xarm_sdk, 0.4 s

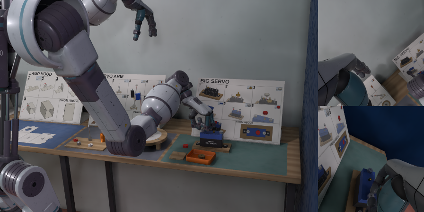R 666 -357 81, 0 1 -100, -12 -99 -1, 2, tips 24 41 133, 27 73 135, 9 54 86. L 635 -95 514, 0 0 -100, -100 0 0, 119, tips 21 14 152, 30 -130 154, 6 -130 154. Base. Camera -727 -1016 704, 80 51 -31, 52 -85 -5
right.set_servo_cartesian([666.2, -356.8, 81.0, -179.7, 0.1, -7.0])
right.set_gripper_position(14)
right.move_thumb(23.9, 41.3, 132.7)
right.move_index(27.0, 73.1, 134.9)
right.move_middle(8.9, 54.2, 86.2)
left.set_servo_cartesian([635.2, -94.9, 513.6, -180.0, 0.1, -90.1])
left.set_gripper_position(850)
left.move_thumb(21.4, 13.5, 151.9)
left.move_index(29.9, -129.6, 153.6)
left.move_middle(5.8, -130.2, 154.5)
base.move(0.0, 0.0, 0.0)

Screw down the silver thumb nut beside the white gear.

right.set_servo_cartesian([667.9, -358.0, 82.6, -179.7, 0.4, 8.5])
right.set_gripper_position(26)
right.move_thumb(23.7, 39.9, 132.8)
right.move_index(27.0, 74.1, 134.9)
right.move_middle(8.9, 54.2, 86.3)
left.set_servo_cartesian([636.4, -94.4, 512.9, -180.0, 0.0, -90.1])
